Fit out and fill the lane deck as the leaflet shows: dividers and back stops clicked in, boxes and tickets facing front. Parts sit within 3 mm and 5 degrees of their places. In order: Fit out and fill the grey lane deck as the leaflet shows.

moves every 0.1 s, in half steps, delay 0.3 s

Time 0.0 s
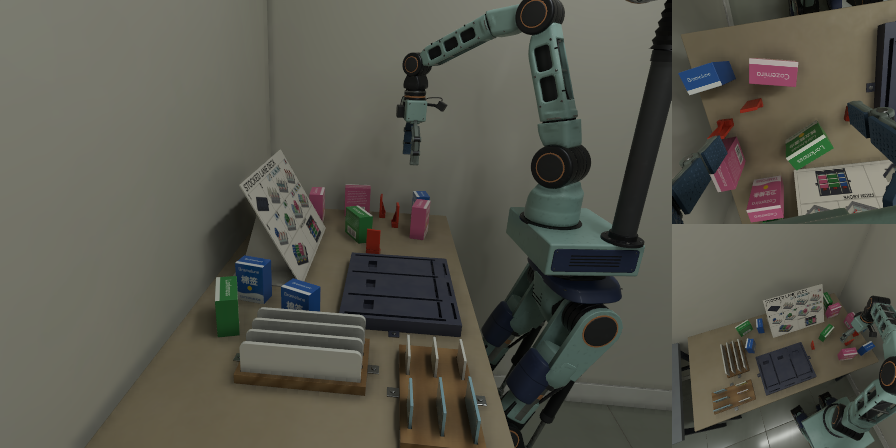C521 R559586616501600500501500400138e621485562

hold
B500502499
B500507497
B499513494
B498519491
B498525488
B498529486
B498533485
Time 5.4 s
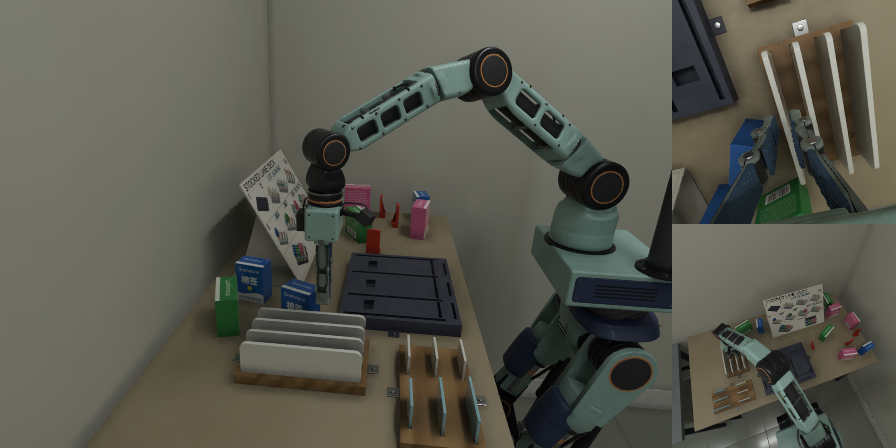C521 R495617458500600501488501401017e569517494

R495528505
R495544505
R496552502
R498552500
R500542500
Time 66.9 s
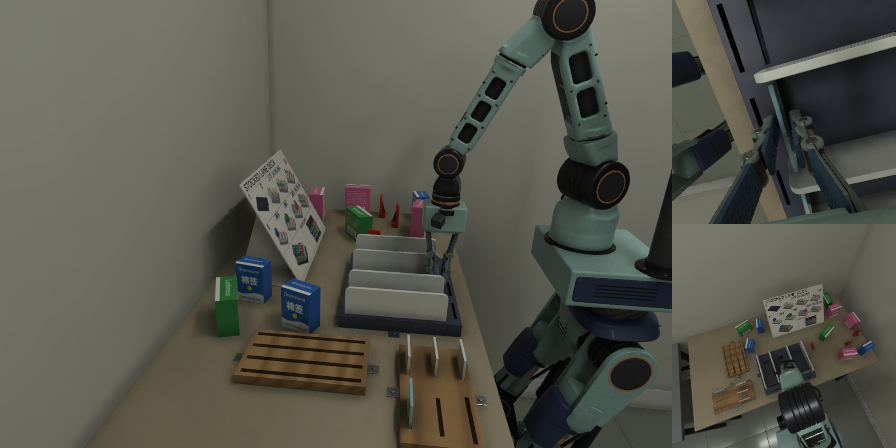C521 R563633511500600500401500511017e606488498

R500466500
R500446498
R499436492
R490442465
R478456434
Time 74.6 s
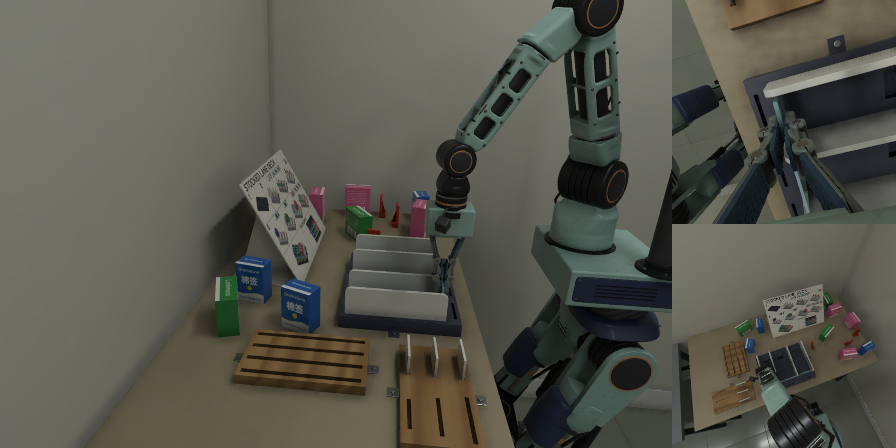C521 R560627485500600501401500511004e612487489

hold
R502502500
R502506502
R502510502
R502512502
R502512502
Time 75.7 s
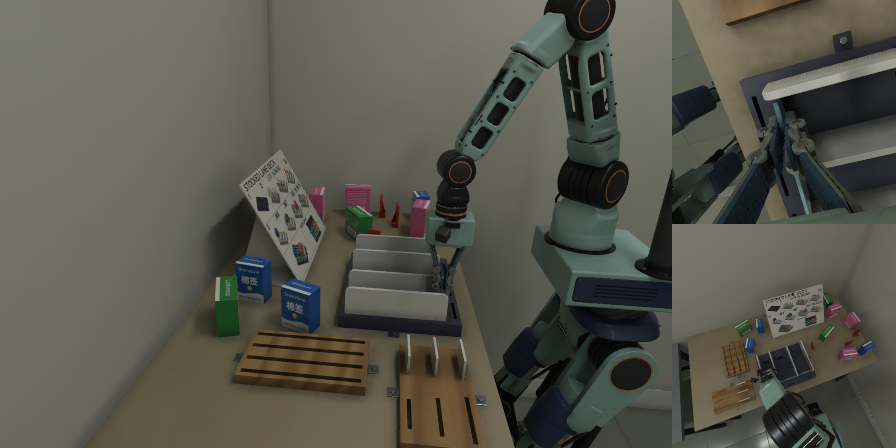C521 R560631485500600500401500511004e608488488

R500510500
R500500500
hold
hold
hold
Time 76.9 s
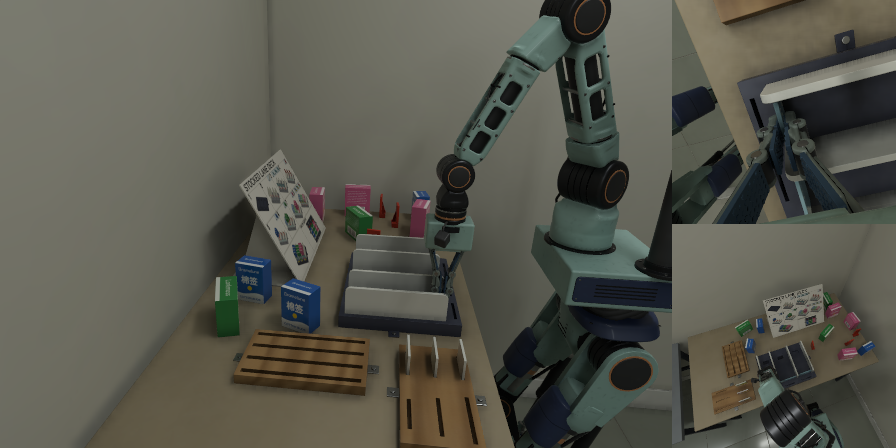C521 R560633485500600500401500511012e607489487

hold
hold
hold
hold
R500484500
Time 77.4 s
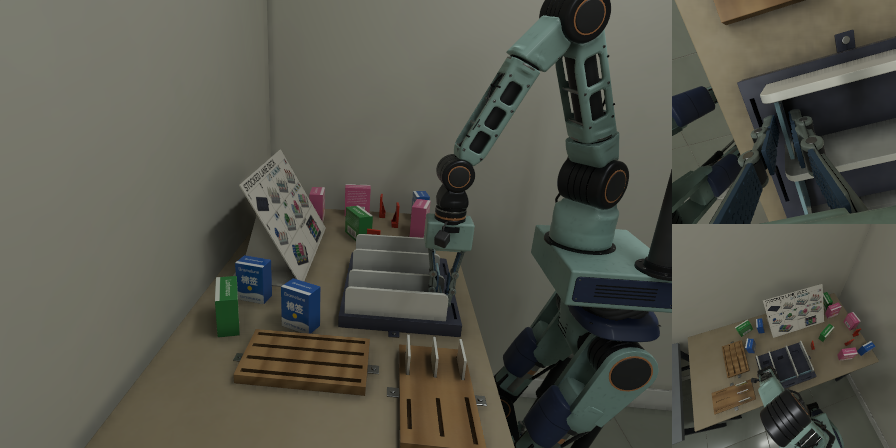C521 R560633485500600500401500511017e607489487

R500464500
R500444502
R499436508500496500500
R488440534500486500500
R476454567500474500500
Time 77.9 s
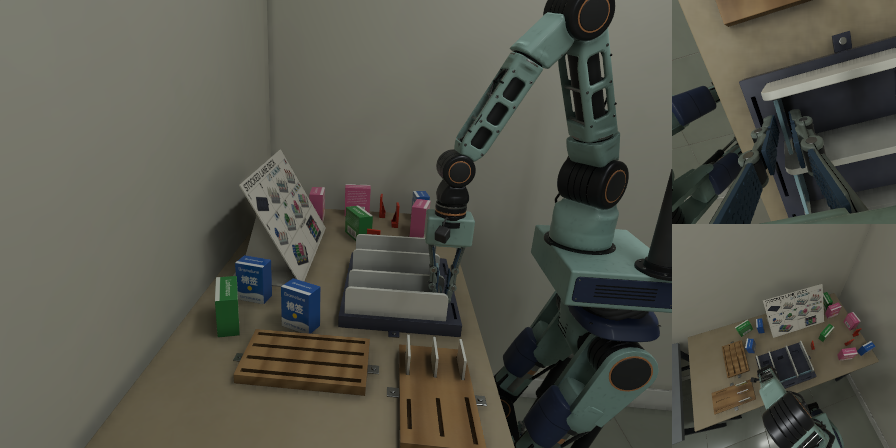C521 R560628485500600500401500511017e613486490

R467476594502462498500
R462494609502456500503
R459502617502454500500
R460502619500454500504
R460504619500452500500
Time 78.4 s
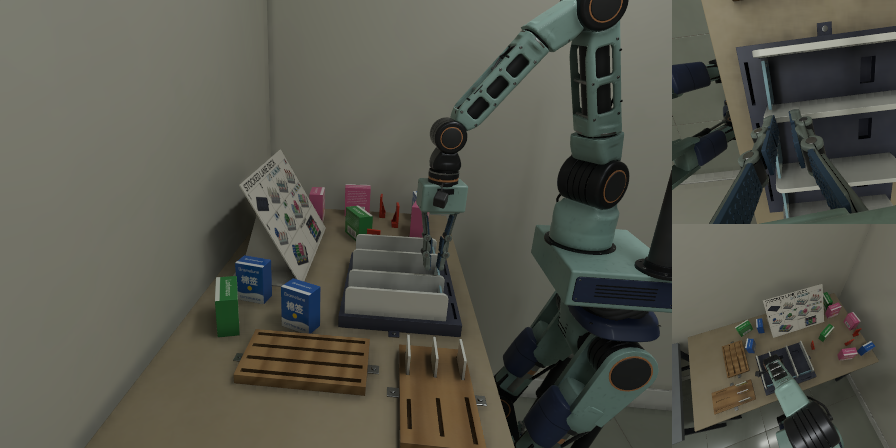C521 R555616501500600500401500488017e616484498

R459504617502452502500
R459502617502452502500
R459502617502452502500
R459502617502454502500
R461502613502454502500
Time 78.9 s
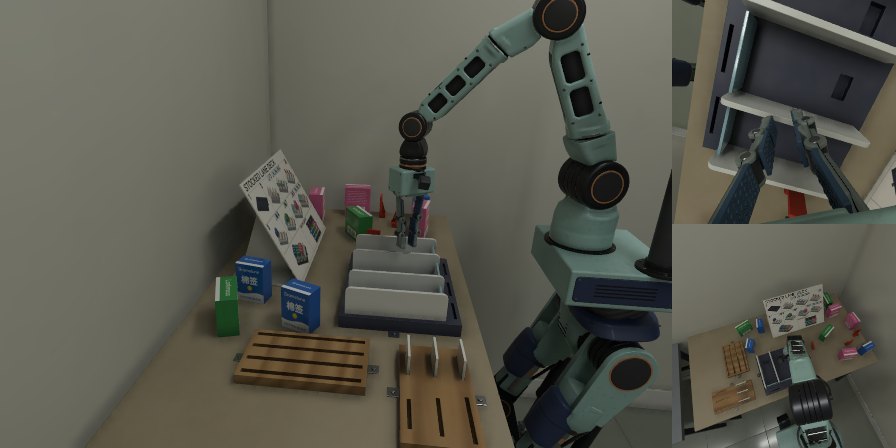C521 R544617534500600499415500447022e602489507

R462502609502456502500
R466504603502458502500
R471502584502466502500
R481500561502476502500
R488500532500486502500
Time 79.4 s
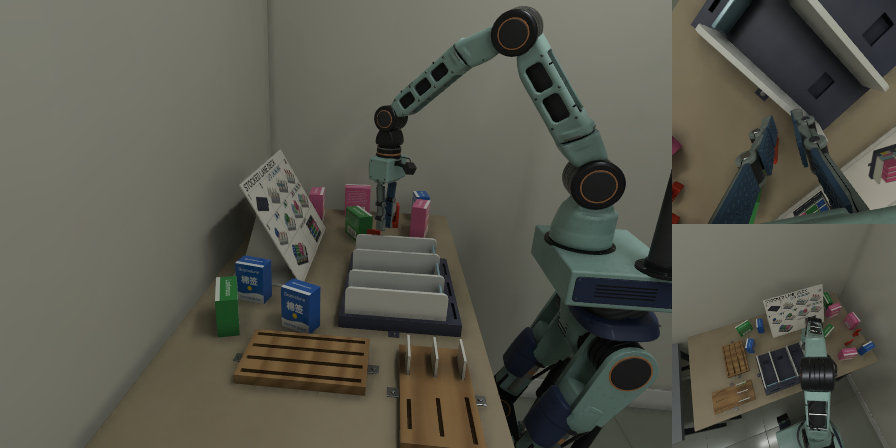C521 R533617565500600500445500417022e590498523

R493500513
R498500504
R500500502502500500500
hold
hold
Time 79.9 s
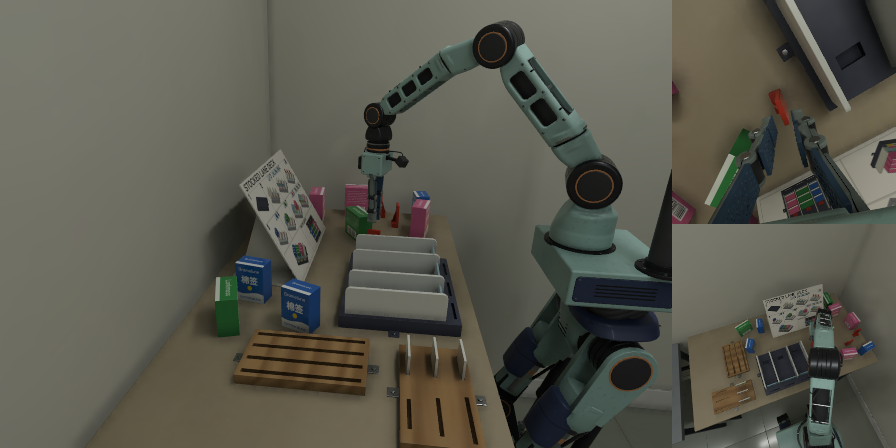C521 R529617576500600499459499409022e587502528

R500510498500494500500
R500522498500490500500
R502536500500486500500
R502544498500486500500
R500544498
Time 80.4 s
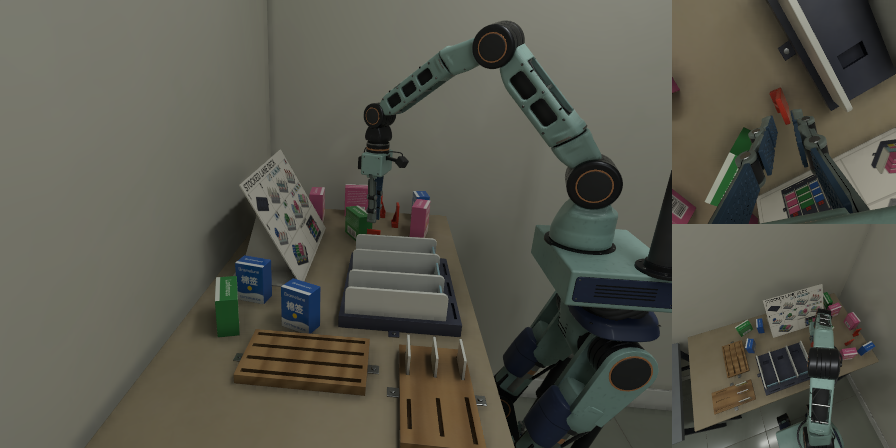C521 R529619576500600500461500408022e587503529

R500536500
R500522500
R500510500
R500502500
hold
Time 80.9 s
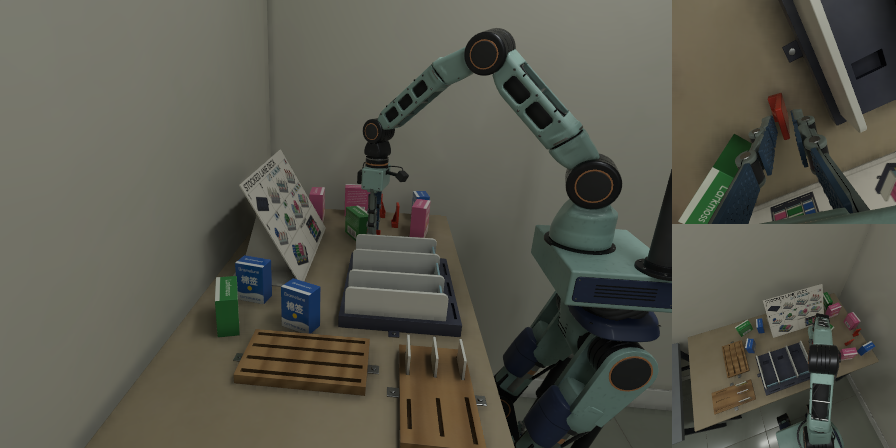C521 R529629576500600500468500405022e583507531

hold
R500500500500498500478
hold
hold
hold
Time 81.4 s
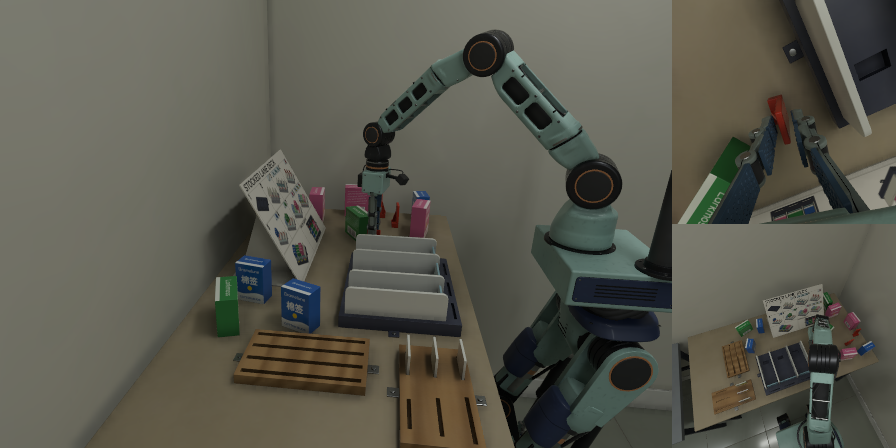C521 R530630576500600500468500405022e583507531

hold
hold
hold
hold
R500484500
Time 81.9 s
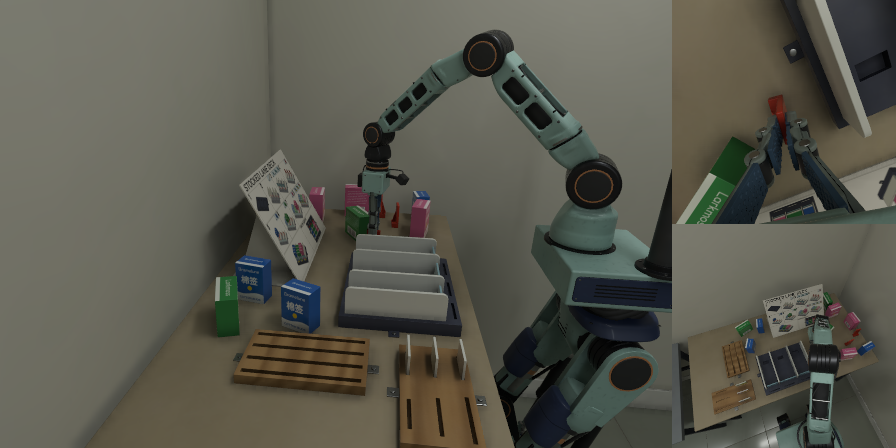C521 R530630576500600500469500405007e583507531

R500468500
R500450498
R499438494500492500500
R498424480500468500500
R500416464500444500500
R501426454500428500500
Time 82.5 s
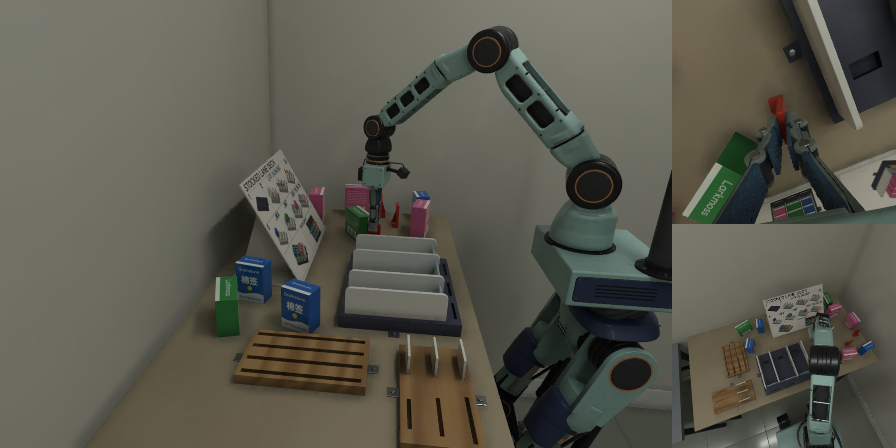C521 R529622576500600500470500405007e587502529

R498446450500420500500
R498462448500416498500
R498470446500416498500
R498472446500416500500
R498472446500416500500
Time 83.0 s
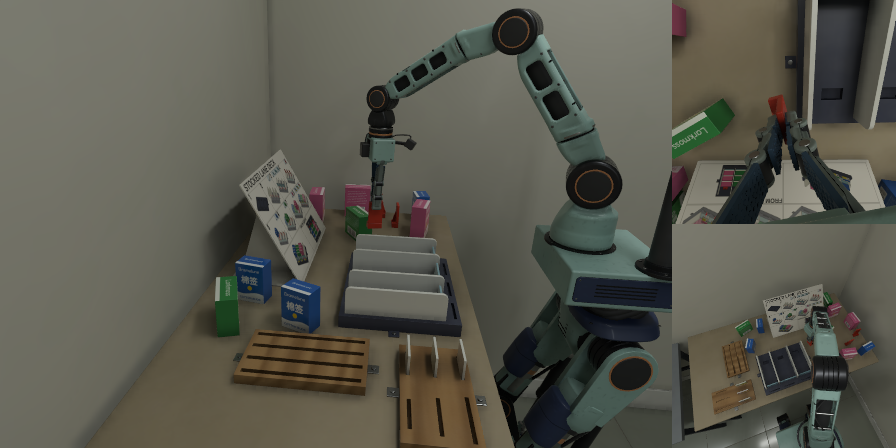C521 R529604565499600500529500404007e598494524

R500482450500420500500
R500498450500422500500
R499528456498430500500
R498556462498442500500
R497576478500464500500
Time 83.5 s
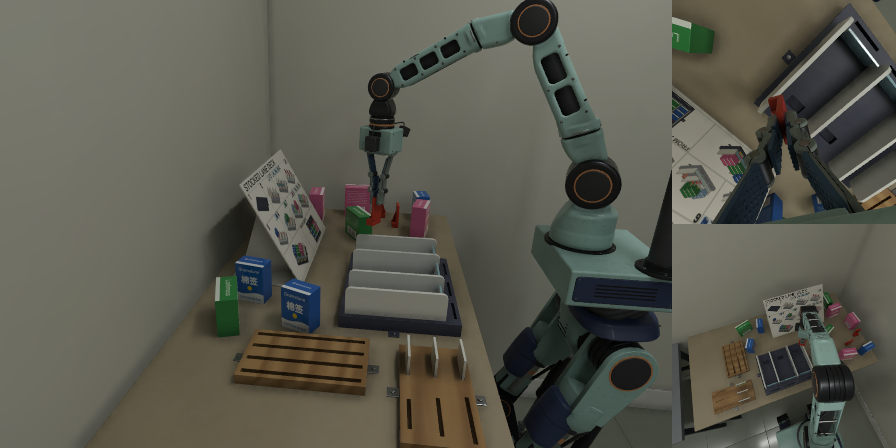C521 R529597550500600501588500453007e604490521

R499580490500484500500
R500568496
R500552500
R502528500
R502512500
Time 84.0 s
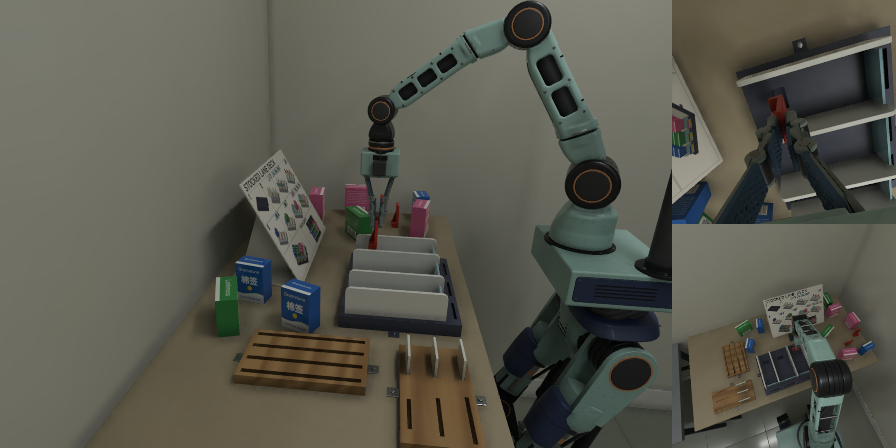C521 R528614543501600499599499488007e597495525

R500502500
hold
hold
R500502502
R502506502500498500500
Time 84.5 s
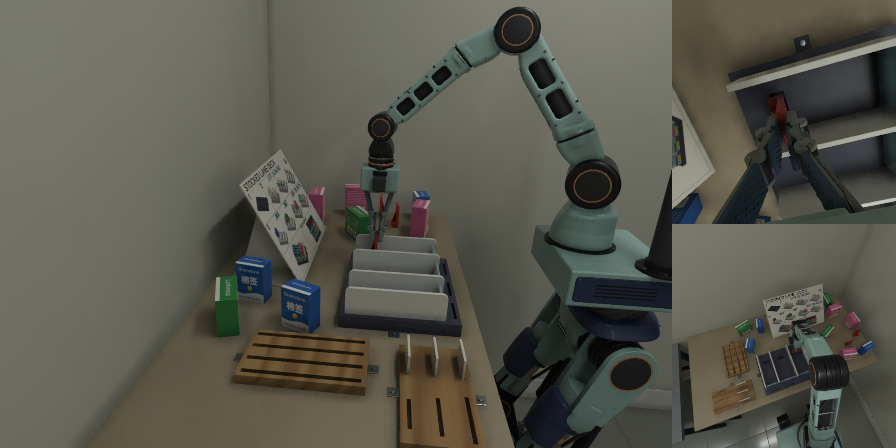C521 R529620543500600500599500488007e595496525

R502510502
R502510502e493502495
R500510502
R500512500
R500512500
R500512500
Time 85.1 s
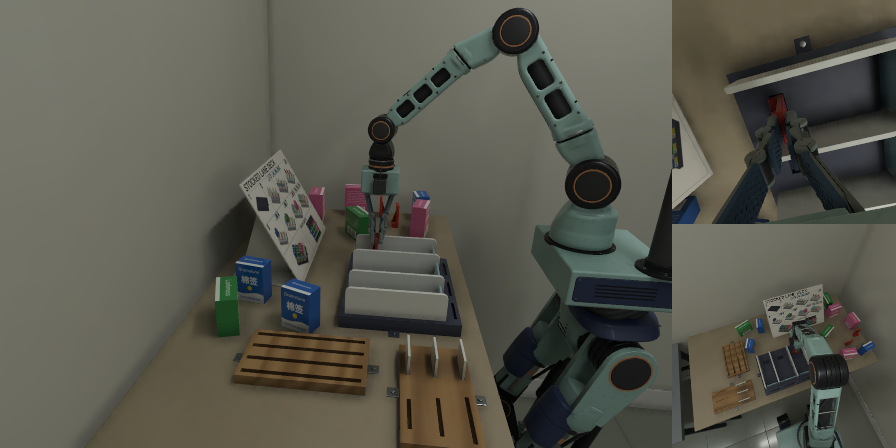C521 R529622544500600499599500489007e594496525

R500512500
R500512500
R500510500
R500512500
R500518500
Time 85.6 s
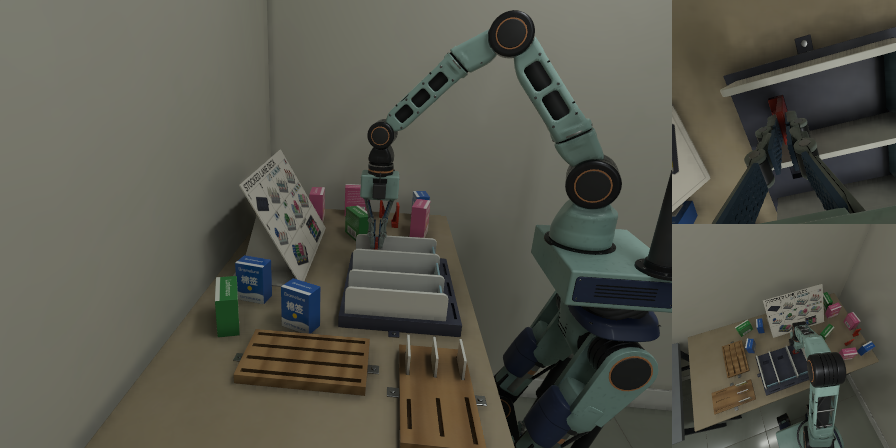C521 R529625544500600499599500489007e592498526

hold
R500518500
R500502500
hold
hold
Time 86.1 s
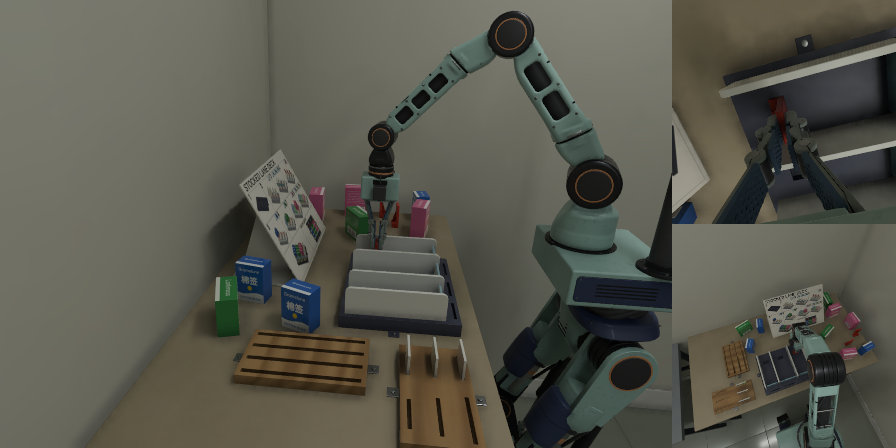C521 R529626544500600500599500489007e592498526

hold
hold
hold
R500502500500500500513
hold
hold
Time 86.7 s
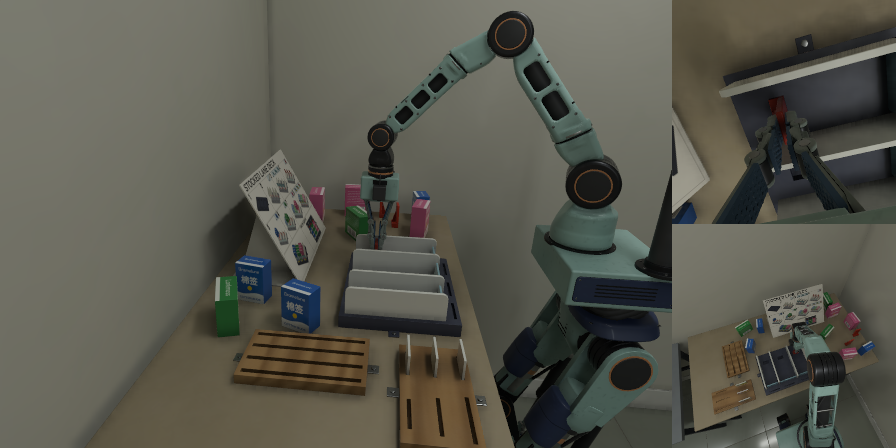C521 R529626544500600500599500489007e592498526

hold
hold
hold
R500486500
R500468500
R502448502
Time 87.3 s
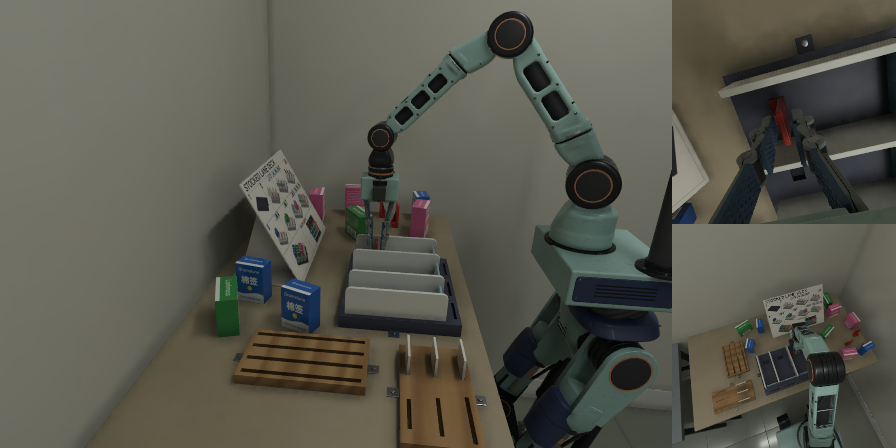C521 R529626544500600500599500489020e592498526

R507440507
R524446529500498500500
R542460551
R561478571500496500500
R570496582500494500500
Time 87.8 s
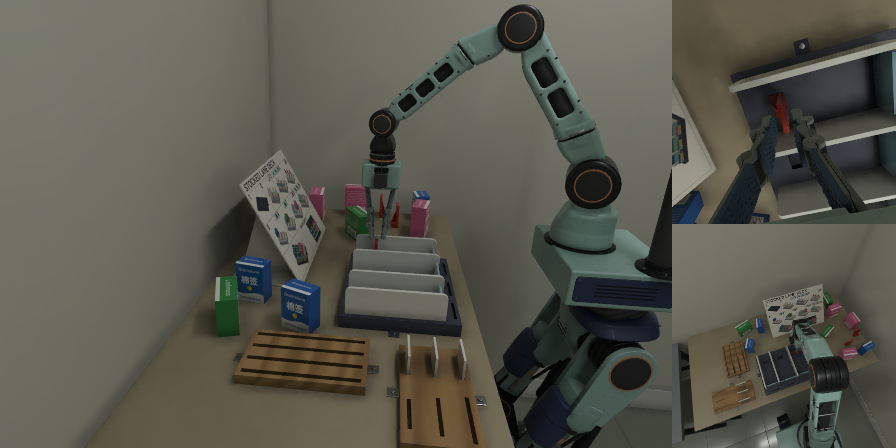C521 R530614545500600500599500489020e600493524

R575504588500494500500
R577504590500496498500
R575504588500496498500
R575506588500494500500
R575506588502494500500
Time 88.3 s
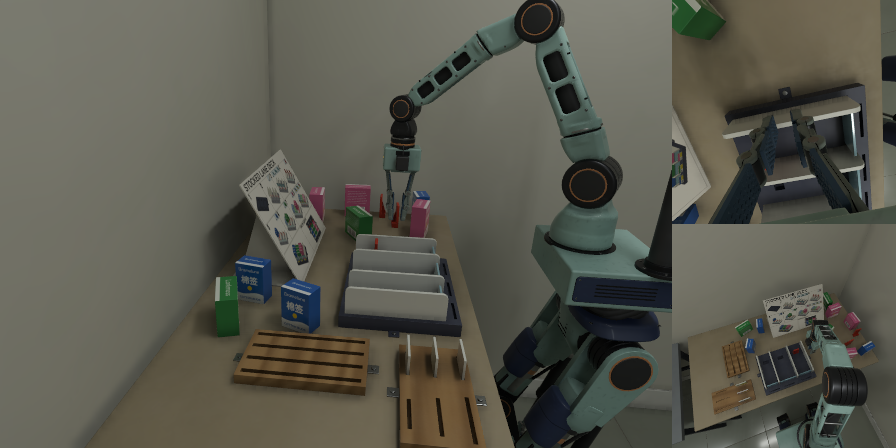C521 R548611566499600500600501494020e610490529

R574504586502494500500
R570504582
R565504575500496498500
R551502558502496498500
R537502544
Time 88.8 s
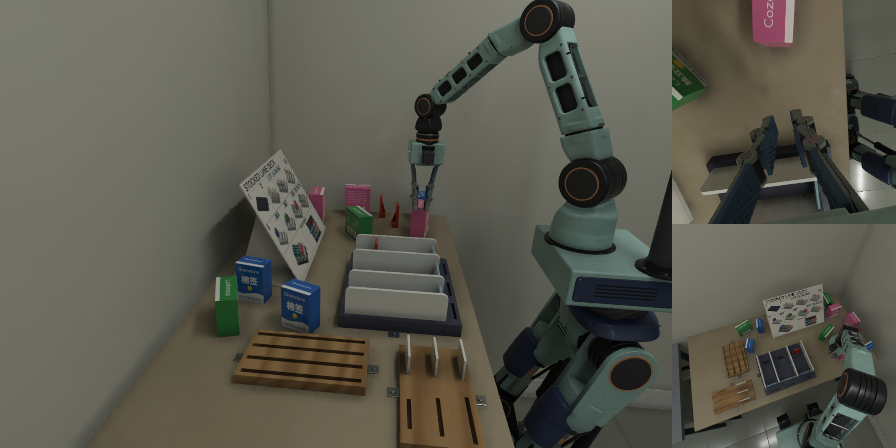C521 R568612590499600499600501499020e616491538

R521500526
R507500511
hold
R500500500500498500500
hold
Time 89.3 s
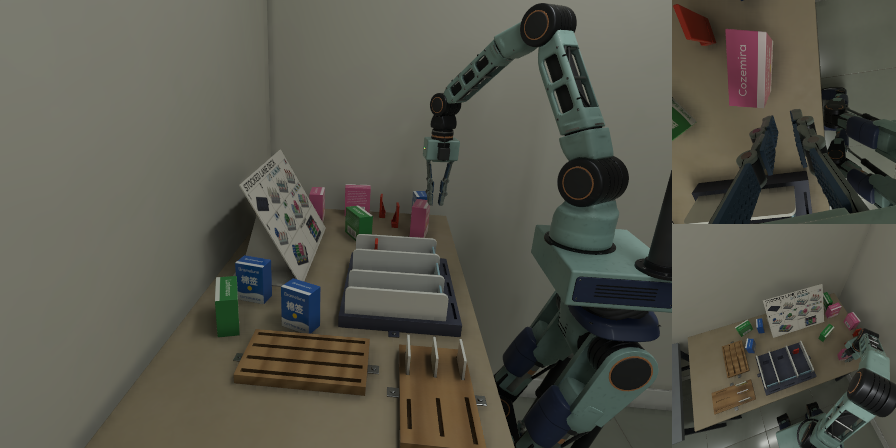C521 R579613602500600500600500501020e618492542

R500500500500500500500
hold
B503496500
B509490500
B516483500
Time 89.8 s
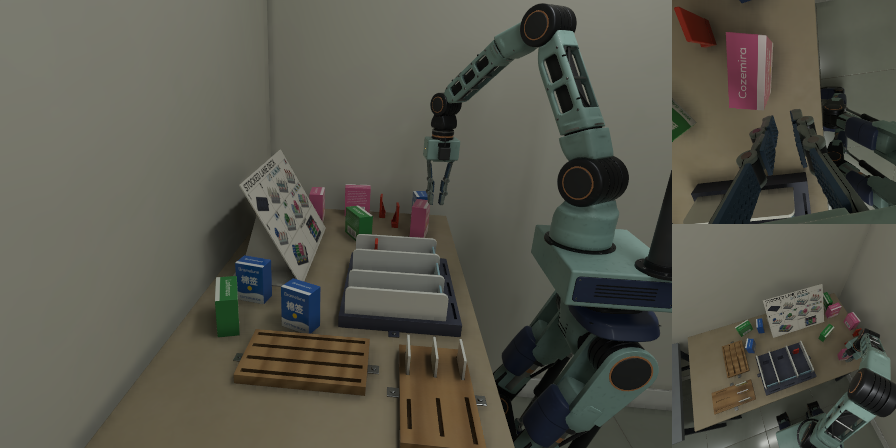C521 R579613602500600500600500501020e618492542

B521476500
B525471500
B528468500
B529467500
B529467500
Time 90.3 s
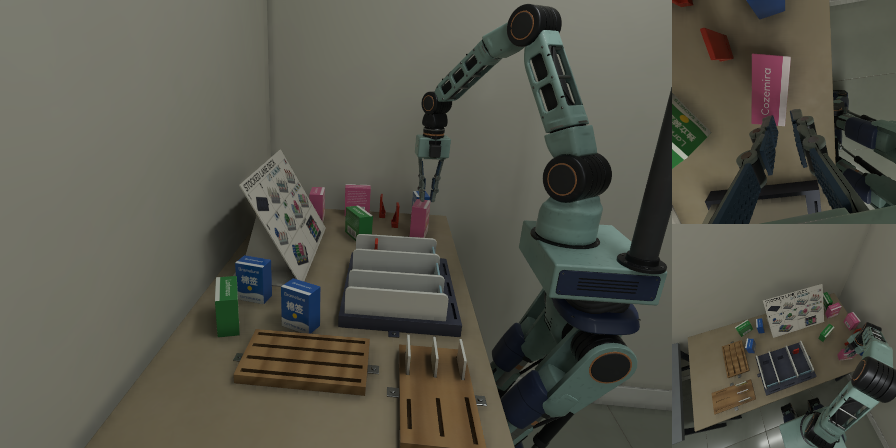C521 R571613613500600500600500501020e610492553

B527469500
B524473500
B520478500
B515484500
B508491500
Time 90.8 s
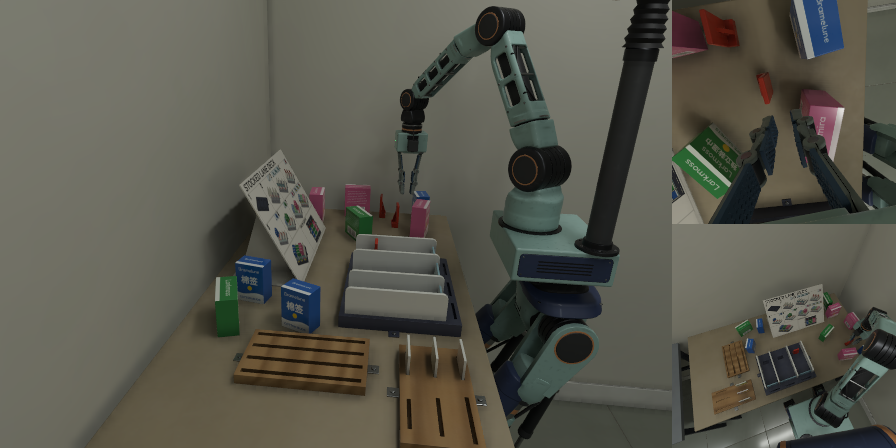C521 R558613632500600500600500501020e597492572

hold
hold
hold
hold
hold
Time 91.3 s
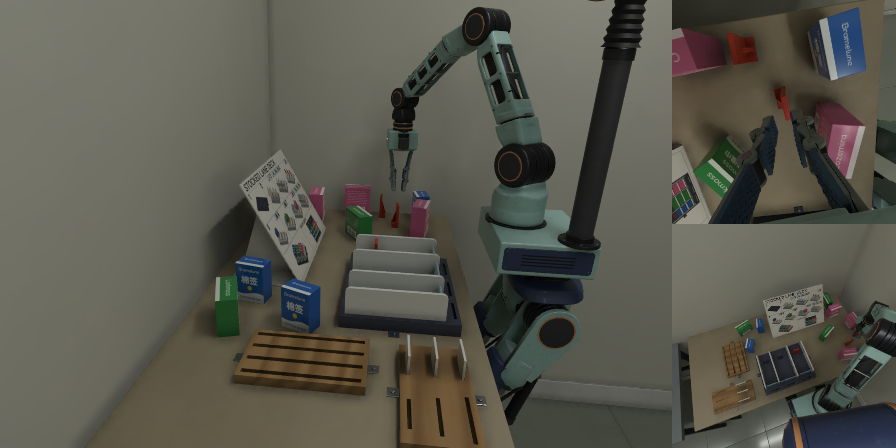C521 R555613637500600500600500501020e594492577

hold
R500516500500502500500
R500536500500504500500
R502554502500506500500
R500562502500508500500
R500558500
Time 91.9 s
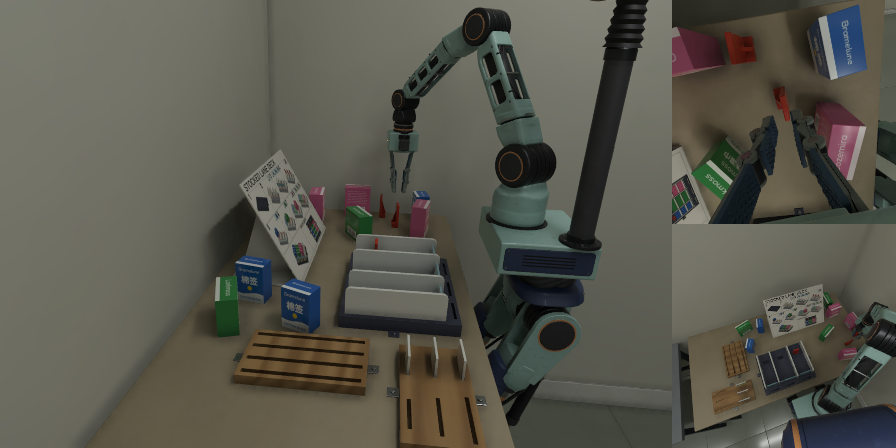C521 R555616637500600500600500500020e593493579

R500548500
R500528500
R500512500
R500502500
hold
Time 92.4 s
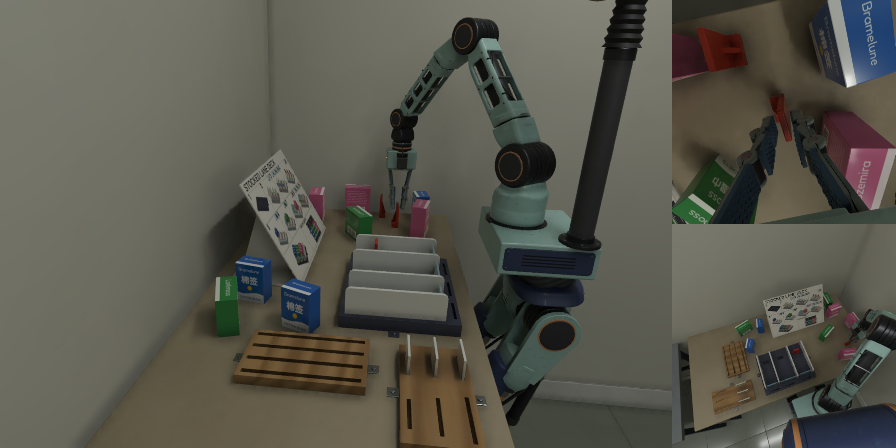C521 R555630637500600499600500496020e589498585

hold
R500500500500500500480
hold
hold
hold
hold
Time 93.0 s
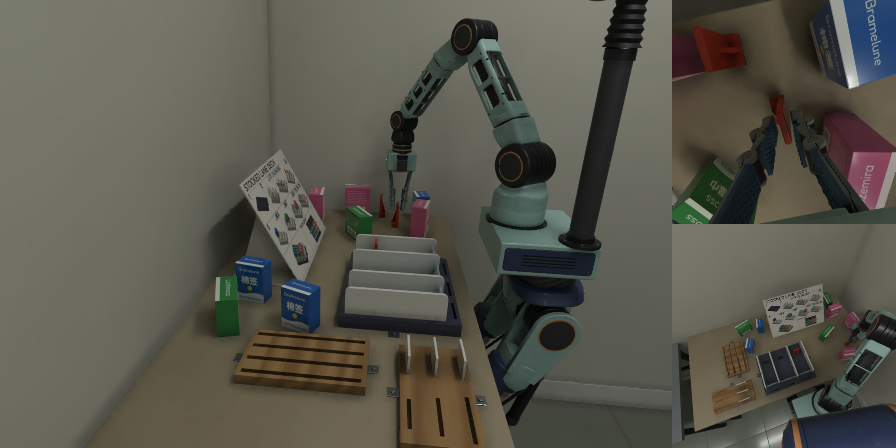C521 R555630637500600500600500496013e589498585

hold
hold
hold
R500486500
R500468500
R500450498
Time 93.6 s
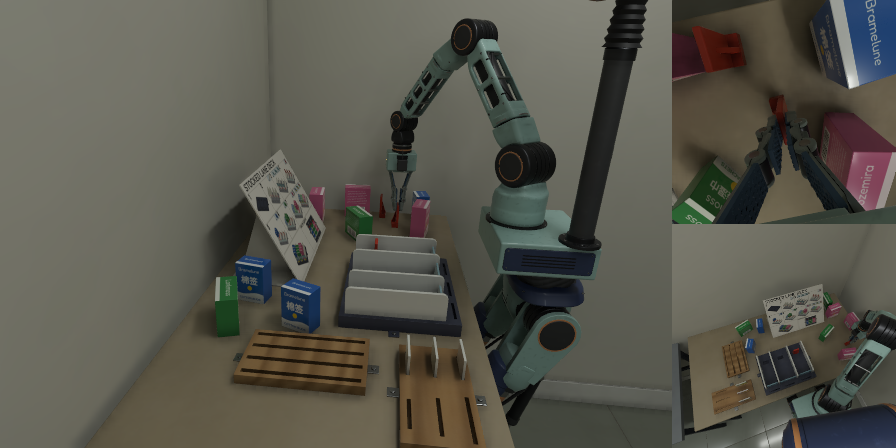C521 R555630637500600500600500496007e589498585

R499438492
R493426471
R487424443
R480444416500502500500
R476468396
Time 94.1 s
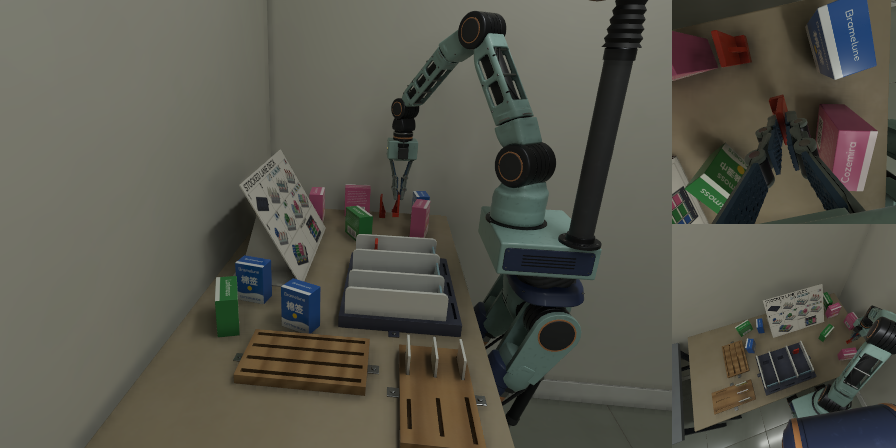C521 R554616634500600500600500496007e593492577

R475482386498502498500
R474484384
R474486382
R472488384498502500500
R467488393
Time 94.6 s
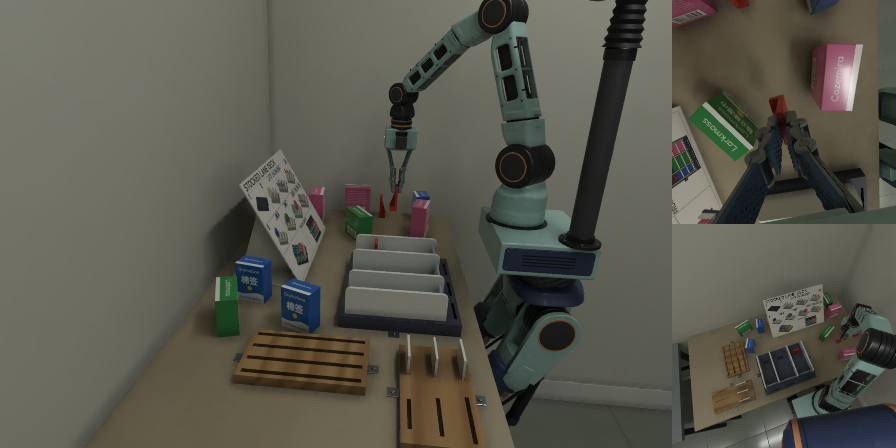C521 R548606607500600501600500495007e599484558

R460486400
R450486399496502500500
R446488398
R448488395498502500500
R455486390
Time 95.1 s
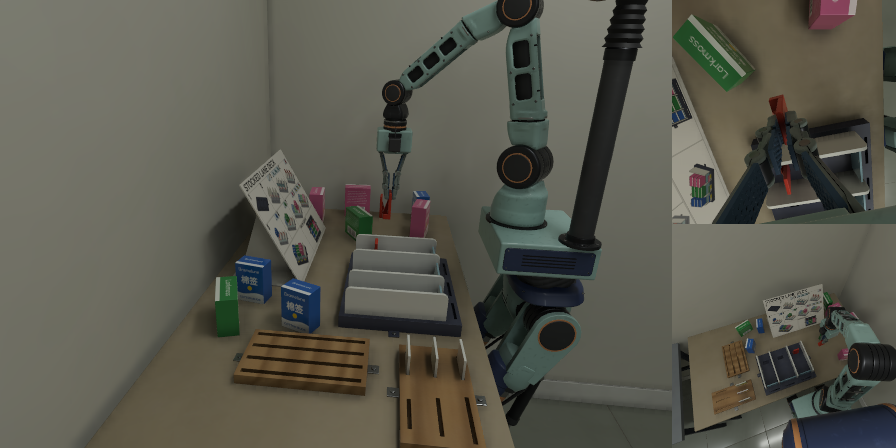C521 R538602578500600500600500493007e603482547

R465486385498502500500
R472488384
R481488385
R489486385
R498486381498502500500
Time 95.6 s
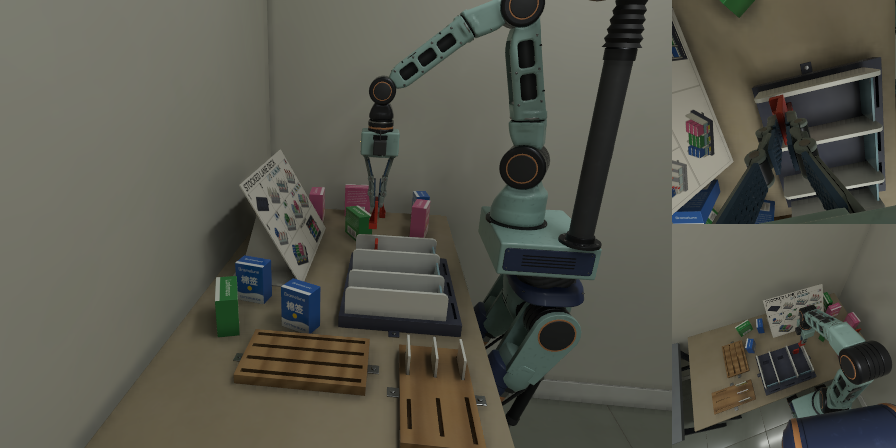C521 R527599548500600501600500491007e601482543

R504486381
R503486385496502498500
R497486388
R487494391498502500500
R482508397
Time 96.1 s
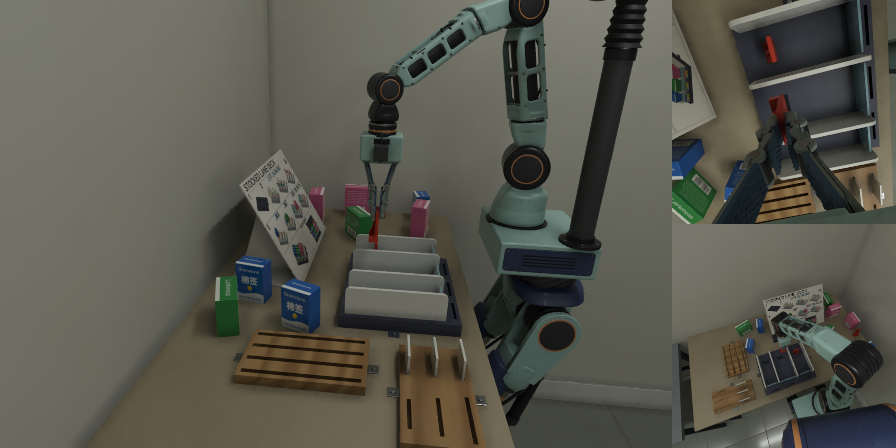C521 R526595516500600500600500490007e599482539

R482544417
R485576443
R490588469
R497586488498502500500
R500570498
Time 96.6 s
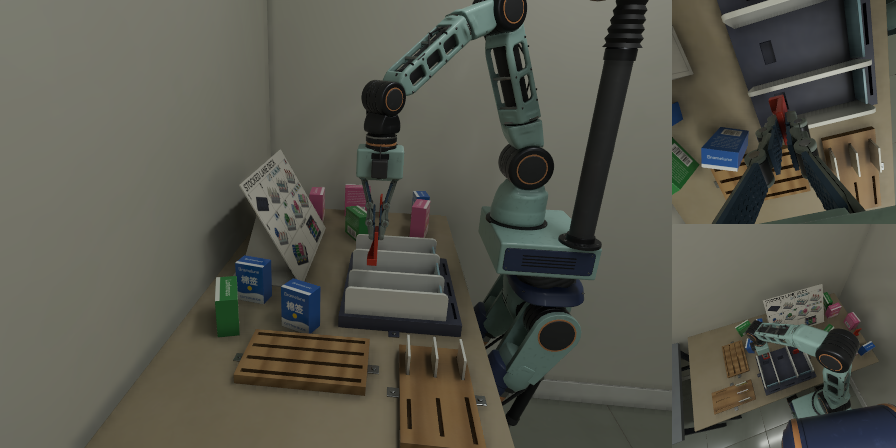C521 R522603492500600500599500489007e583487535

R500554502
R500530502
R500512502
R500502502
hold
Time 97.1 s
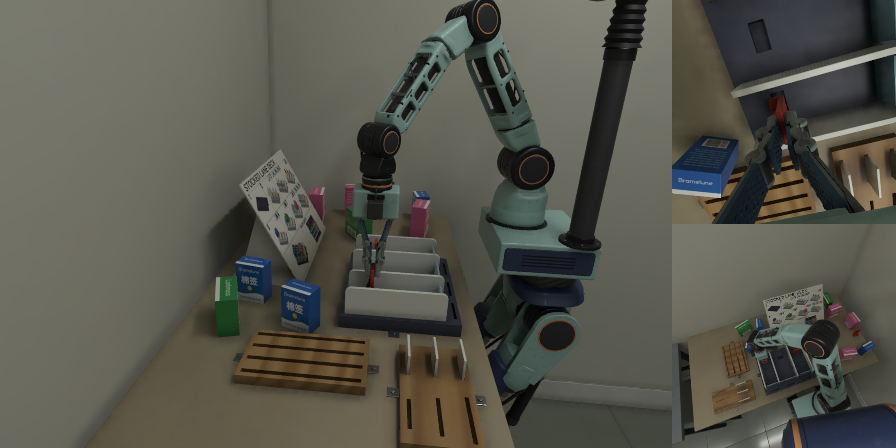C521 R522620490501600500599499488007e572492533

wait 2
R500502500
R500506500
R500510502
R500512502
R500512500
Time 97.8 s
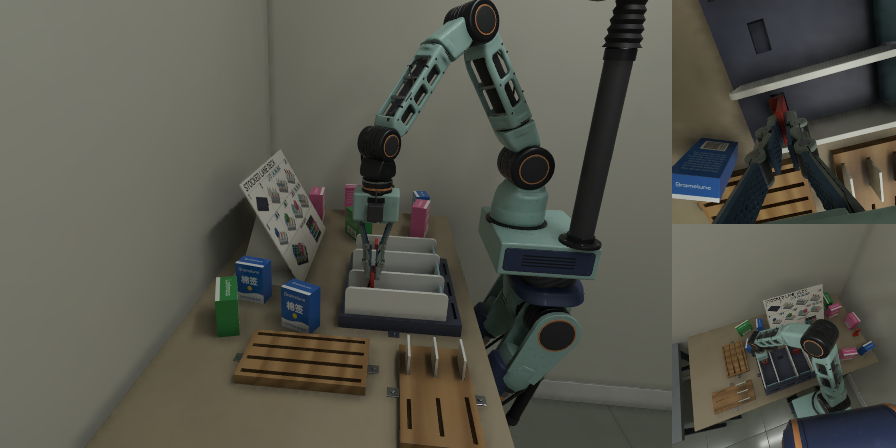C521 R522621490500600499599500488007e572492532

R498512500
R498510500
R500510500
R500512500
R500512500
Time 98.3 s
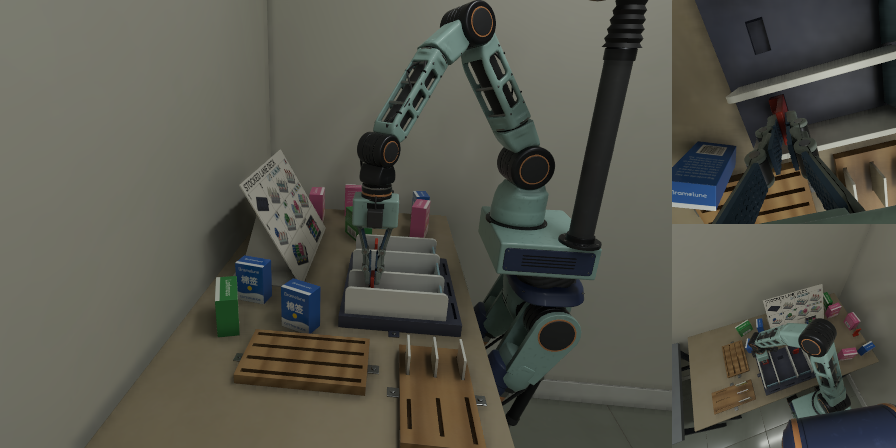C521 R522624490501600499599499489007e570494532

R500510500
R500514500
R500518500
hold
R498518500
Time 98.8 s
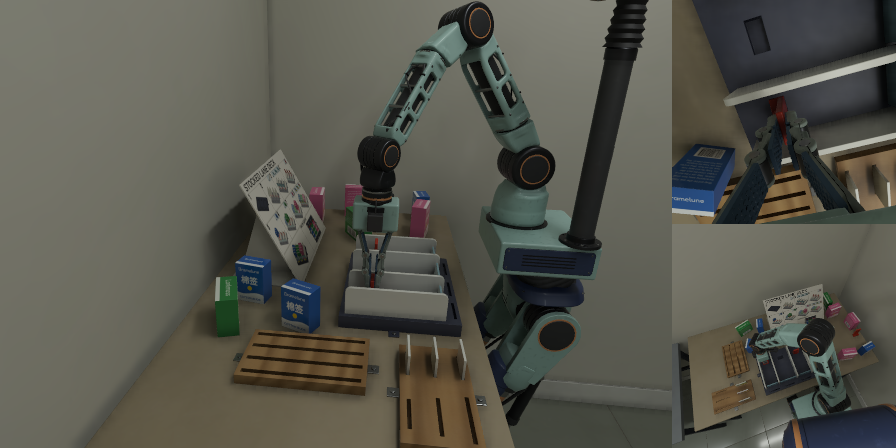C521 R522626490500600500599500488007e569494531

hold
R498502500500500500500
hold
hold
hold
hold
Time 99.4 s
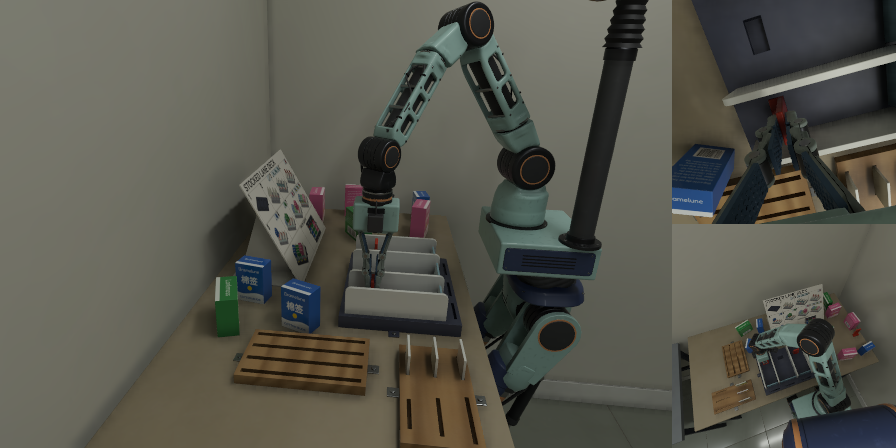C521 R522626490500600500599500488007e569494531

hold
hold
R500502500498500500513
hold
hold
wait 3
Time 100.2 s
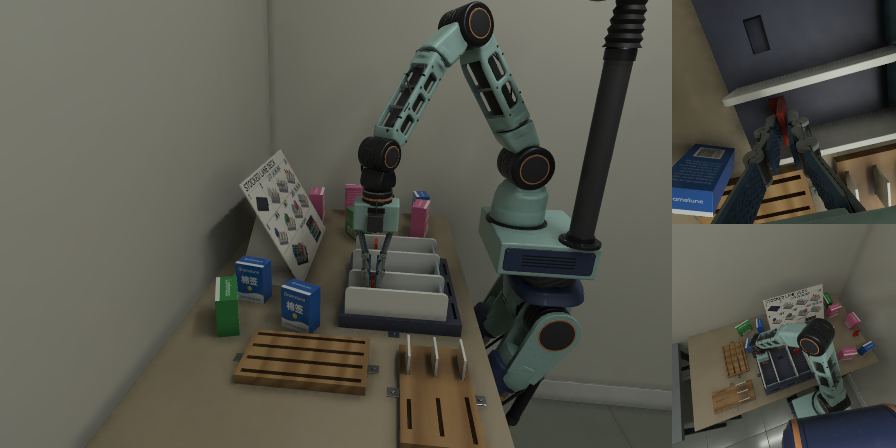C521 R522626490500600499599500488020e569494532

R500484500
R500466500
R500448504
R502438514500506500500
R505446542500522498500
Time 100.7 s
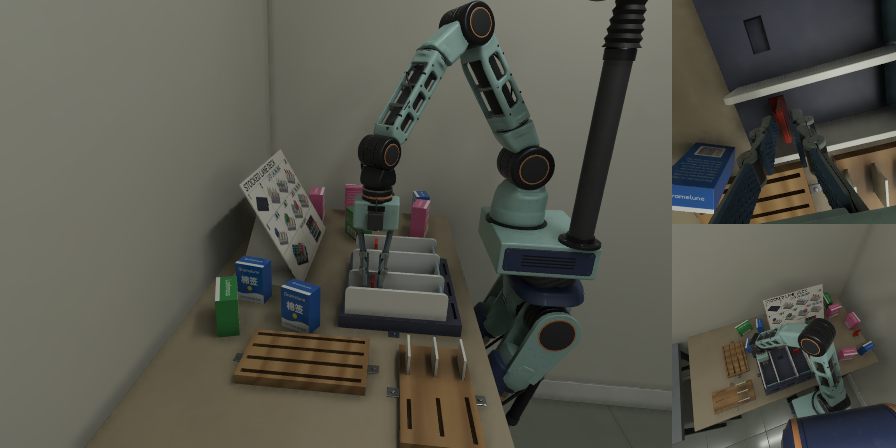C521 R522622490500600499599500488020e571493532

R509462575502540498500
R512484601500552498500
R513498613500558500500
R514506619502562500500
R514506619502562498500
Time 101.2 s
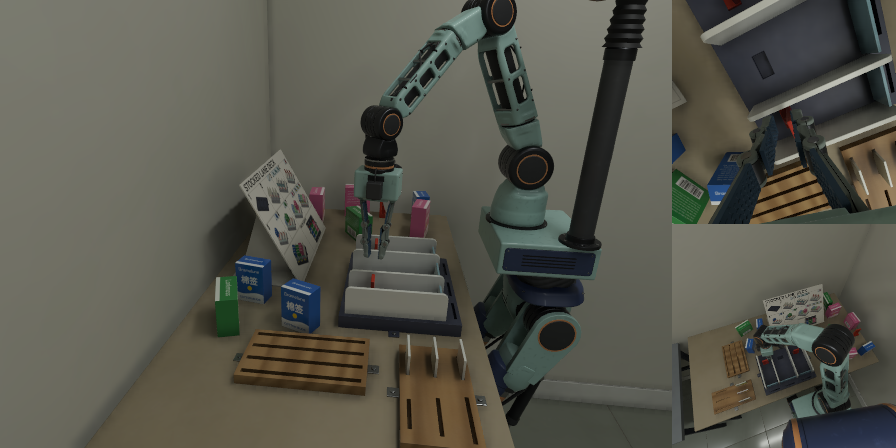C521 R524611505500600499593500463020e585486537

R514506621502562498500
R514506619502562500500
R514506617502562500500
R514506619502562500500
R514506619502560498500
